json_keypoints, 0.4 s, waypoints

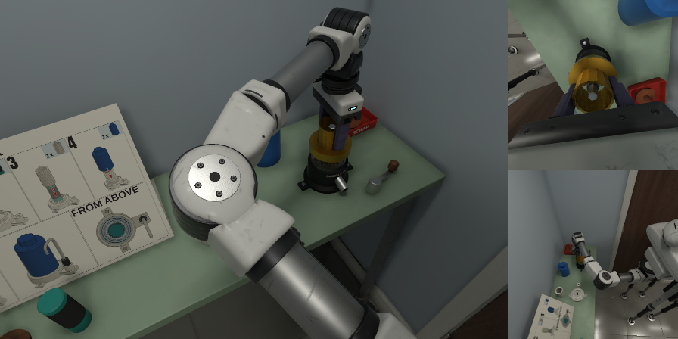R 693 -260 137, -1 0 -100, 96 -29 -1, 57. Camera 349 152 601, 58 -35 -73, -58 -81 -7
{"arm": {"points": [693.8, -260.4, 257.0, 656.4, -249.0, 137.2, 730.0, -271.3, 136.8]}}

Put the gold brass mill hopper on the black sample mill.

{"arm": {"points": [693.0, -260.0, 239.2, 660.5, -250.2, 119.3, 724.4, -269.8, 119.0]}}
